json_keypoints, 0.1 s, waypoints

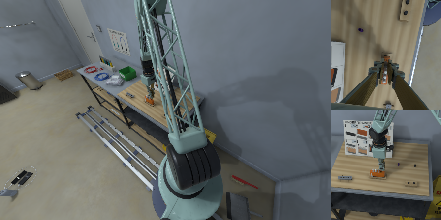R 625 -421 136, -2 -1 -100, 0 100 -1, 10. Base. Camera 28 148 860, 40 -52 -75, -80 -60 0
{"arm": {"points": [627.3, -420.7, 256.4, 624.9, -436.5, 136.5, 625.0, -406.2, 136.3]}, "base": [0.0, 0.0, 0.000]}

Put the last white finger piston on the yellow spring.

{"arm": {"points": [634.0, -417.9, 252.1, 634.1, -428.3, 132.1, 634.3, -408.3, 132.0]}, "base": [0.7, 0.0, 0.000]}
